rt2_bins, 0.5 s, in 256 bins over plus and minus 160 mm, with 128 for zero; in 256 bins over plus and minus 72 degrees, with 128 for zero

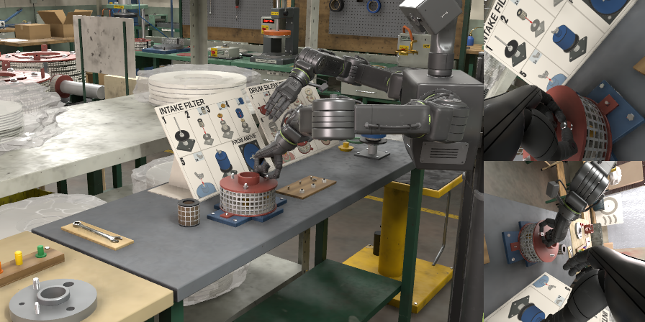R 491 -126 232, 53 -8 -84, 16 99 0, 72, tips 13 -3 104, 18 82 105, 4 81 105, -11 82 102, -23 82 89. L 506 60 86, 7 17 -98, -90 44 1, 2, tips 15 -29 90, 15 -51 90, 5 -36 61, -8 -34 55, -18 -33 49. Base. Camera 388 1690 614, 11 -95 -28, -99 -12 1

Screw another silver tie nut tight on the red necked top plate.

0 128 128 128 128 128 128 27 128 128 128 128 128 128 128 128 128 128 128 128 128 128 128 130 128 127 127 128 39 253 128 125 127 128 130 127 128 128 125 128 128 126 128 128 127 128 128 128
